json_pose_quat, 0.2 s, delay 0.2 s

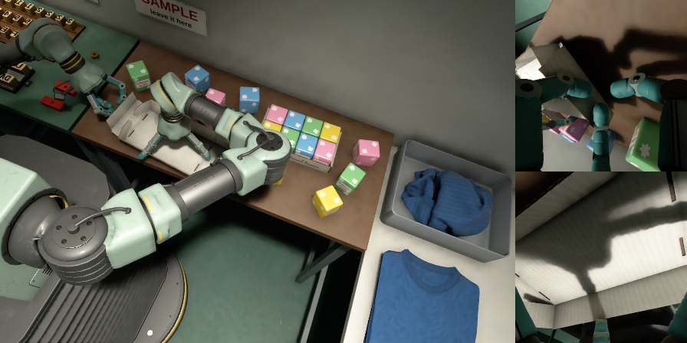R 430 -135 22, 0 8 -100, -91 -41 -3, 142, tips 0 -104 131, 90 52 133, -92 54 132. L 451 72 42, -5 -54 -84, 9 84 -54, 24, tips 0 20 132, 17 -10 132, -17 -10 133. Base. Camera 5 -469 907, 44 8 -90, 36 -93 9
{"right": {"position": [0.430, -0.135, 0.022], "rotation": [0.033, -0.840, 0.541, 0.019], "gripper": 0.142, "thumb": [0.000, -0.104, 0.131], "index": [0.090, 0.052, 0.133], "middle": [-0.092, 0.054, 0.132]}, "left": {"position": [0.451, 0.072, 0.042], "rotation": [0.013, -0.049, -0.958, 0.282], "gripper": 0.024, "thumb": [0.000, 0.020, 0.132], "index": [0.017, -0.010, 0.132], "middle": [-0.017, -0.010, 0.133]}, "base": [0.000, 0.000, 0.000]}

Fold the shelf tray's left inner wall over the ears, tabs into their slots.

{"right": {"position": [0.431, -0.131, 0.020], "rotation": [0.037, -0.840, 0.541, 0.020], "thumb": [0.000, -0.106, 0.130], "index": [0.086, 0.049, 0.136], "middle": [-0.095, 0.055, 0.129]}, "left": {"position": [0.451, 0.068, 0.041], "index": [0.018, -0.010, 0.133], "middle": [-0.018, -0.010, 0.133]}}
